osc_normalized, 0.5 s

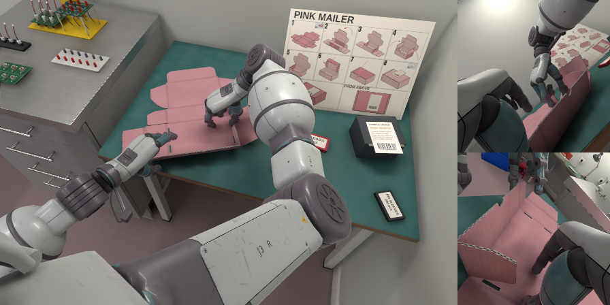R 706 -218 23, 10 4 -99, -34 94 1, 23, tips 21 28 153, 22 88 154, 8 54 93. L 531 -89 60, 63 -17 -76, -68 34 -65, 56, tips 21 -6 153, 21 -111 155, 9 -54 93. Base. Camera 103 -372 740, 56 12 -82, 21 -98 0

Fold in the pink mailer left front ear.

[0.000, 0.003, 0.015, 0.000, 0.000, 0.000, 0.87, 0.000, 0.034, -0.004, 0.005, -0.027, -0.005, 0.000, -0.003, -0.022, 0.153, 0.078, -0.004, 0.104, 0.120, -0.357, 0.04, 0.000, 0.000, 0.000, 0.000, 0.000, 0.000, 0.000, 0.000, 0.000, 0.000, 0.000, 0.000]
